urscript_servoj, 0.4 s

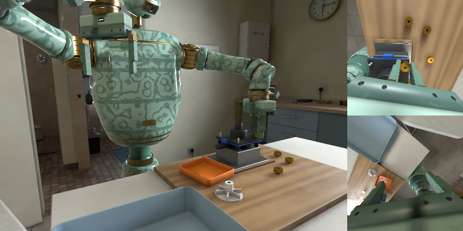R joints 116 45 -92 112 -112 119 -113, 413 -190 337, 0 0 -100, -64 -77 0, 110. L joints 74 58 -80 108 109 -104 163, 439 289 117, 0 0 -100, 99 -17 0, 24. Torso joints 377. Base. Camera 946 -285 309, -88 44 -17, 45 89 -2
servoj([2.0322, 0.7877, -1.6049, 1.9510, -1.9526, 2.0804, -1.9751]) # right
rq_move(0) # right
servoj([1.2906, 1.0098, -1.3940, 1.8934, 1.9073, -1.8113, 2.8404]) # left
rq_move(200) # left
set_torso([0.377])
set_base([0.000, 0.000, 0.0000])

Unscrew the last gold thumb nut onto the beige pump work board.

servoj([2.0291, 0.7896, -1.6055, 1.9528, -1.9535, 2.0776, -1.9740]) # right
servoj([1.2428, 0.9975, -1.3319, 1.8922, 1.9080, -1.8549, 2.5648]) # left
rq_move(165) # left
set_torso([0.378])
set_base([0.000, 0.000, -0.0001])
